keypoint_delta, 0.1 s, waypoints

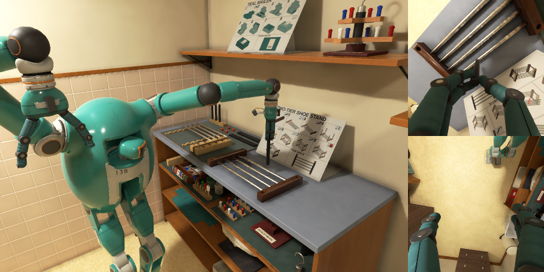R -356 234 557, 0 100 0, 69 0 73, 126, tips 0 -75 146, 12 74 147, -12 74 147. L 288 446 1128, -1 100 -1, 17 1 99, 4, tips 0 12 145, 12 -11 147, -12 -7 146. Base. Camera 1485, -1 36 93, 100 4 0

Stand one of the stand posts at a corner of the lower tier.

R500499502498500500500500498 L501500502498500495499500503t500491496i500509497m500506498 B517473468
